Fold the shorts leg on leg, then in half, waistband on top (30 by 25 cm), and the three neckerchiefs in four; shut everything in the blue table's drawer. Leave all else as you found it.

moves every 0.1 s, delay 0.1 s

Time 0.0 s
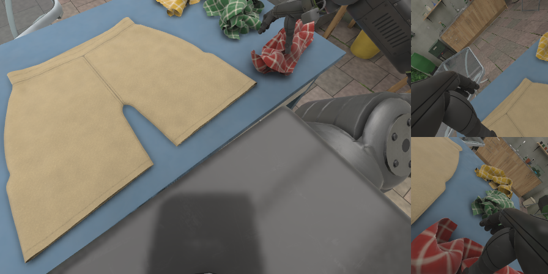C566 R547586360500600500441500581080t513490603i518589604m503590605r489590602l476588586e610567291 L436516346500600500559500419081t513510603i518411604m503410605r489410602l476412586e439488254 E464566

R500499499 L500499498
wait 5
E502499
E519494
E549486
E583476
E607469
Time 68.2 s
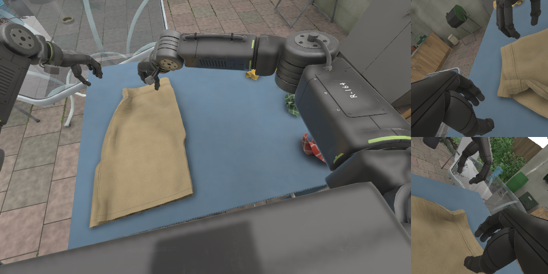C561 R457611366492600506424490565033t513516605i517563605m504563606r489563602l477565592e550559324 L407608367501600500445501417031t512482605i517439605m503439606r490439602l477437592e394575276 E488560

R523504525496516496500
R521504524497515496500
R518505522497514496500
R515505520497512497500
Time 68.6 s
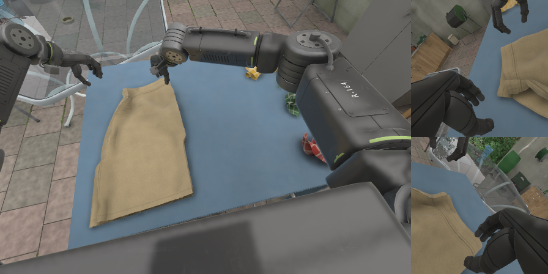C561 R465613375497600502437497577033t513516605i517563605m504563606r489563602l477565592e549559324 L407608367501600500445501417031t512482605i517439605m503439606r490439602l477437592e394575276 E488560

R513505517498510497500
R510503513498508498500
R507501507
hold
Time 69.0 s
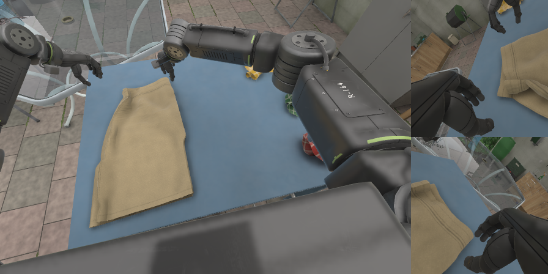C561 R468614380500600499445501583033t513516605i517563605m504563606r489563602l477565592e547560324 L407608367501600500445501417031t512482605i517439605m503439606r490439602l477437592e394575276 E488560

hold
hold
L509500500500502501500t500503500i500498500m500497500r500497500l500497500
L518502500499504501500t500508500i500492500m500492500r500492500l501494500
L525503500499506501500t500512500i500488500m500488500r500488500l500488500
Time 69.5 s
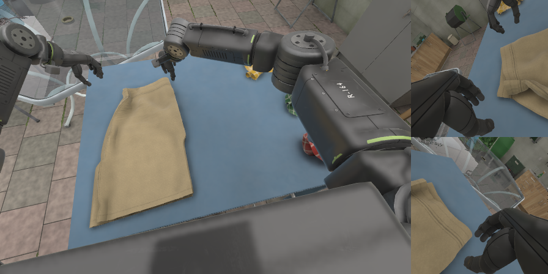C561 R468614380500600499445501583033t513516605i517563605m504563606r489563602l477565592e547560324 L409608367500600500443500418037t512485605i517436605m503436606r490436602l477434592e395575276 E488560

L526504500499506501500
L526506500499507501500
L525507500499507501500e509500510
L523509500498508501500
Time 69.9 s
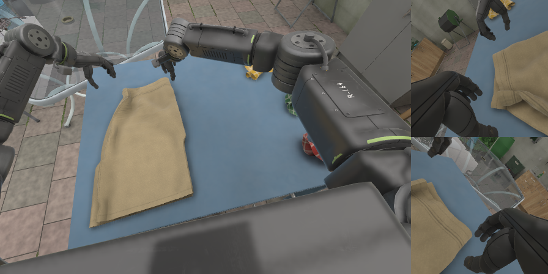C561 R468614380500600500445501583033t513516605i517563605m504563606r489563602l477565592e547560324 L417610368499600499437498422055t512494605i517427605m503427606r489427602l476425592e397576278 E488560

L522509500499508502500
L520510500499508502500
L518511500499508502500
L515513499498509501500
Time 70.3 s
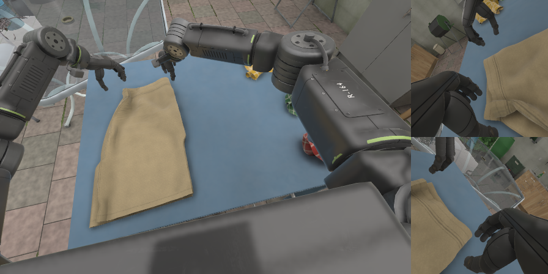C561 R468614380500600500445501583033t513516605i517563605m504563606r489563602l477565592e547560324 L423614368497600497430496429055t512494605i517427605m503427606r489426602l476425592e400577281 E488560

L512513499498509501500
L508515498499507501500
L505516498499506501500
L502520497
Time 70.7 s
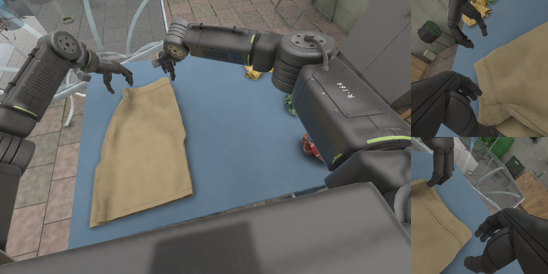C561 R468614380500600500445501583033t513516605i517563605m504563606r489563602l477565592e547560324 L426619368495600496424494435055t512494605i517427605m503427606r489426602l476425592e403578282 E488560

L501523497
L500525497
L500524498
L499517498
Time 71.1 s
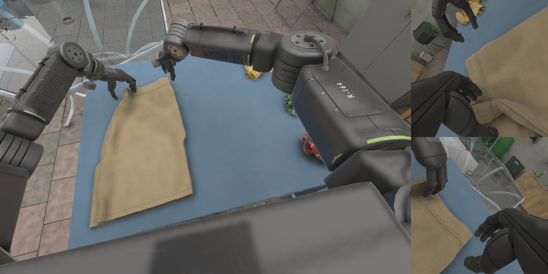C561 R468614380500600500445501583033t513516605i517563605m504563606r489563602l477565592e547560324 L426627367495600495423493437055t512494605i517427605m503427606r489426602l476425592e405581282 E488560

L498510498
L493504497
L489501496
L484499496
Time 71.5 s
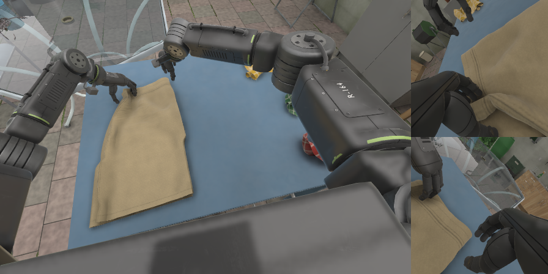C561 R468614380500600500445501583033t513516605i517563605m504563606r489563602l477565592e547560324 L424630367495600495423493437055t512494605i517427605m503426606r489426602l476425592e405582282 E488560

L480499495
L478499495
L477499494
L478499495
